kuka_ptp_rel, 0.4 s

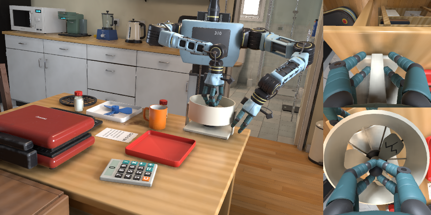R joints 91 7 -98 81 92 -82 107, 456 45 134, 0 0 -100, 85 -53 0, 0, tips 20 -6 130, 19 6 130, -19 7 129, -19 -13 130. L joints 82 50 -104 89 111 -59 -163, 480 167 51, -9 -43 -90, 98 -22 0, 45, tips 19 31 131, 19 -30 131, -19 -21 131, -19 21 131. Torso joints 656. Base. Camera 1735 33 498, -94 -15 -30, -18 98 6

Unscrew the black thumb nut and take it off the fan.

R: PTP_REL {A1 -0.88, A2 -0.09, A3 0.60, A4 -0.52, A5 -0.46, A6 -0.52, A7 -50.89}
L: PTP_REL {A1 -0.36, A2 -0.12, A3 0.17, A4 -0.17, A5 -0.19, A6 0.09, A7 -0.03}
L: GRIP(45.3)
SET_torso({t1 1.9})
